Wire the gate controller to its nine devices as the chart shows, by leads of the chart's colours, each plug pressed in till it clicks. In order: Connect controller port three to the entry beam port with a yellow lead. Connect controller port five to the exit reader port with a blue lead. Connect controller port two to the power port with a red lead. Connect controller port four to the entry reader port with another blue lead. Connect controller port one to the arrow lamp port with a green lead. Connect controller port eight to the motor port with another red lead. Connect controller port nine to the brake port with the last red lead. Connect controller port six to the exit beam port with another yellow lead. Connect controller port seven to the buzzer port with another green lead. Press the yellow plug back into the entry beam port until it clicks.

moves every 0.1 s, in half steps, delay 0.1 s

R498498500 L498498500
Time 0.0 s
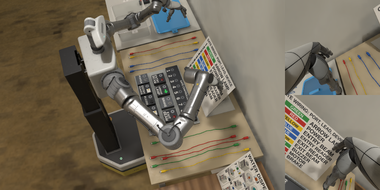C555 R554831476500600500595500532104t509490633i525612635m507613635r489613631e496792388 L518829626500600500405500468103t509510633i525388635m506387635r489387631e438841642

B495500498
B482499492
B466498484
R486492495 B453497478
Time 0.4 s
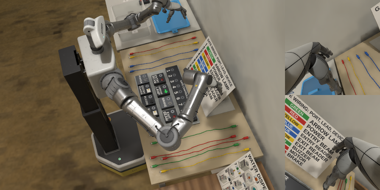C555 R550832473499600500595501530104t509490633i525612635m507613635r489613631e492792386 L517830623499600500405499470103t509510633i525388635m506387635r489387631e437841640

B447497475
B449497475
L504504504 B458498479
B472498487
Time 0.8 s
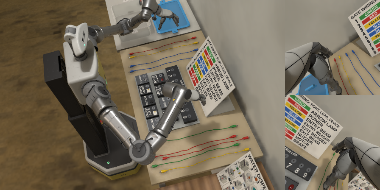C555 R525830453500600500597500524104t509490633i525612635m507613635r489613631e464792372 L503827605500600500403500476103t509510633i525388635m506387635r489387631e427841630

hold
hold
hold
hold
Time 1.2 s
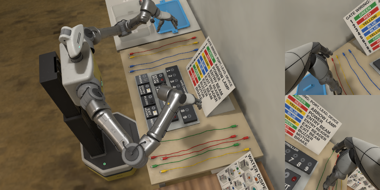C555 R522832451499600500598501522104t509490633i525612635m507613635r489613631e456793369 L502829603499600500402499478103t509510633i525388635m506387635r489387631e423841626

hold
hold
hold
hold
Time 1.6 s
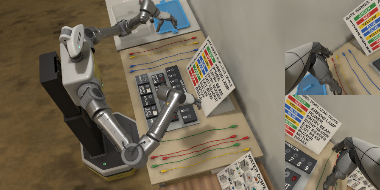C555 R521831450500600500598500522104t509490633i525612635m507613635r489613631e455792368 L501828603500600500402500478103t509510633i525388635m506387635r489387631e423841626

hold
hold
hold
Li499500500m500503500
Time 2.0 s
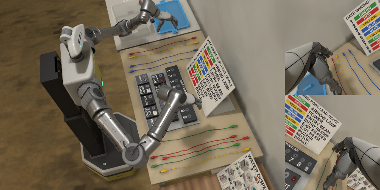C555 R521831450500600500598500522104t509490633i525612635m507613635r489613631e455792368 L501829603500600500402500478103t509510633i525388635m506387635r489387631e423841626

Li497500500m499521497r499514501
Li494500500m499551481r499542493
Li493500500m500559454r500565465
Lm501541451r501552445
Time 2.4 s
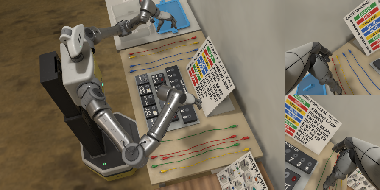C555 R521831450500600500598500522104t509490633i525612635m507613635r489613631e455792368 L501829603500600500402500478087t509510633i520388635m506426625r488417629e423841626

Lm501515466r502526453
hold
Lm500500496r501501493
Lr500500495
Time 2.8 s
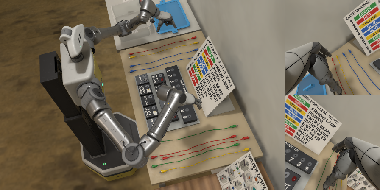C555 R521831450500600500598500522104t509490633i525612635m507613635r489613631e455792368 L501829603500600500402500478072t509510633i517389635m506453581r489457575e423841626

Ri499500500m500497500
Ri497500500m499479497r499486501
Ri494500500m499449481r499458493
Ri493500499m500441454r500435464
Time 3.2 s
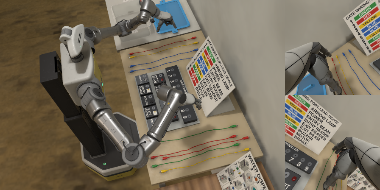C555 R521831450500600500598500522094t509490633i522612635m506588631r488595632e455792368 L501829603500600500402500478073t509510633i517389635m506453580r489457572e423841626

Rm501459451r501448445
Rm501485466r502474453
hold
Rm500500496r501499493
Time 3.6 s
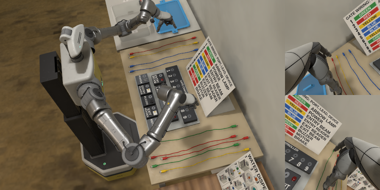C555 R521831450500600500598500522074t509490633i517612634m506547583r489543578e455792368 L501829603500600500402500478073t509510633i517389635m506453580r489457572e423841626

Rr500501495
Rr500501496
hold
hold
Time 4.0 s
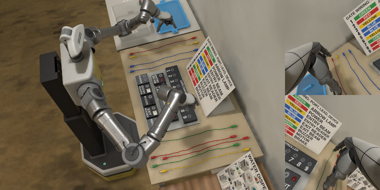C555 R521831450500600500598500522074t509490633i517612634m506547580r489544571e455792368 L501829603500600500402500478073t509510633i517389635m506453580r489457572e423841626

hold
E513494
E535483
E555474
E557473
E540481
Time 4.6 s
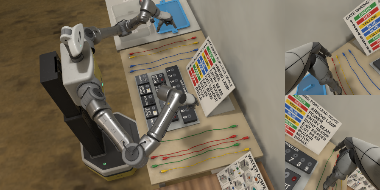C555 R521831450500600500598500522074t509490633i517612634m506547580r489544571e455792368 L501829603500600500402500478073t509510633i517389635m506453580r489457572e423841626

hold
hold
hold
hold
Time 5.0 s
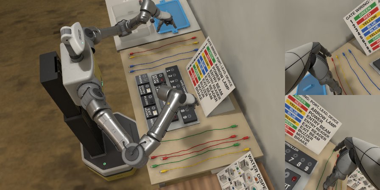C555 R521831450500600500598500522074t509490633i517612634m506547580r489544571e455792368 L501829603500600500402500478073t509510633i517389635m506453580r489457572e423841626

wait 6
R498500502 L498502502
R498510502e503516503 L498510502e502512498
R498526502e503530503 L498524502e502526498
R498540500e503544503 L498540500e500540500
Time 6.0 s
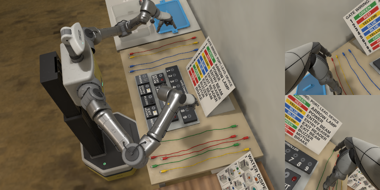C555 R521834450500600500598500522074t509490633i517612634m506547580r489544571e455795368 L501831603500600500402500478073t509510633i517389635m506453580r489457572e423844626

R498548500e502550502 L498550500e496548499
R498548500e502550502 L498550500e496548499
R496542501e503546503 L498544500e500544500
R496542501e503546503 L498542502e502544500
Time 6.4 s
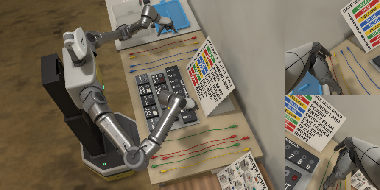C555 R521844450500600500598500522074t509490633i517612634m506547580r489544571e455804368 L501842603500600500402500478073t509510633i517389635m506453580r489457572e422854626

R498544502e503550503 L496544501e502546498
R498546500e503550503 L498546502e500546498
R498540500e503546503 L498542500e502542498
R500488510e505506503 L498498508e510500500
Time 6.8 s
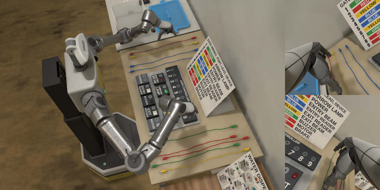C555 R521853448500600501598500522074t509490633i517612634m506547580r489544571e455812368 L501849601500600501402500478073t509510633i517389635m506453580r489457572e422862626

Re503486503 L498484518498500500500e504480501
L497482505
hold
hold
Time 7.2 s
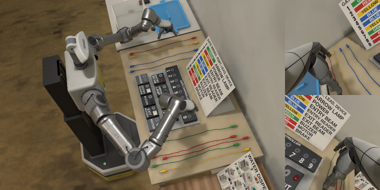C555 R521850451500600500597500522074t509490633i517612634m506547580r489544571e456810369 L501847604500600500402500478073t509510633i517389635m506453580r489457572e422859627

hold
hold
hold
R496498501
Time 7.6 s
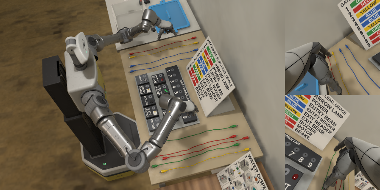C555 R521850450500600500598500522074t509490633i517612634m506547580r489544571e455810368 L501847603500600500402500478073t509510633i517389635m506453580r489457572e422859627

hold
hold
hold
hold
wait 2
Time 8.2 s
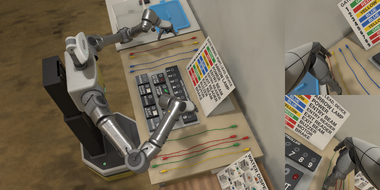C555 R521850450500600500598500522074t509490633i517612634m506547580r489544571e455810368 L501847603500600500402500478073t509510633i517389635m506453580r489457572e422859627

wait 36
R498496500 L498496502
R498486500e503494503 L498488502e500488500
R498470502e503476503 L498470502e500472498
R498454502e503460503 L498454500e502456498
R496446501e503456503 L496446499e504450499
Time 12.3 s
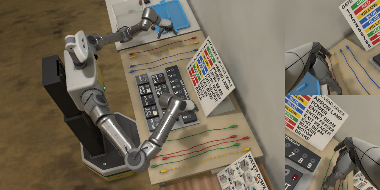C555 R521846450500600500598500522074t509490633i517612634m506547580r489544571e455808368 L501843603500600500402500478073t509510633i517389635m506453580r489457572e422857627

R498446500e503456503 L496448501e504450501
R498454502e503460503 L498454502e502456500
R498468502e503466503 L500468502e497464497
R498484502
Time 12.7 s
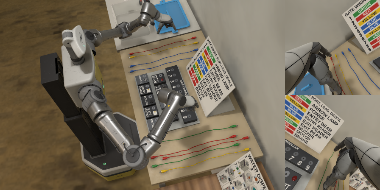C555 R521835450500600500598500522074t509490633i517612634m506547580r489544571e455796368 L501832603500600500402500478073t509510633i517389635m506453580r489457572e422845627

hold
L496500499
hold
hold
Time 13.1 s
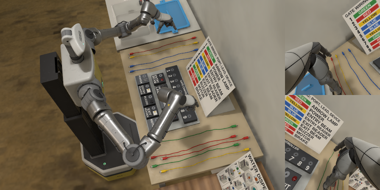C555 R521835450500600500598500522074t509490633i517612634m506547580r489544571e455795368 L501832603500600500402500478073t509510633i517389635m506453580r489457572e422844626

hold
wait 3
Le499494506
Le486470534
Le470440561
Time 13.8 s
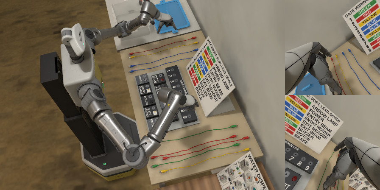C555 R521835450500600500598500522074t509490633i517612634m506547580r489544571e455796368 L501832603500600500402500478073t509510633i517389635m506453580r489457572e421842629

Le463420572
Le462410569
Le463406561
Le468404550
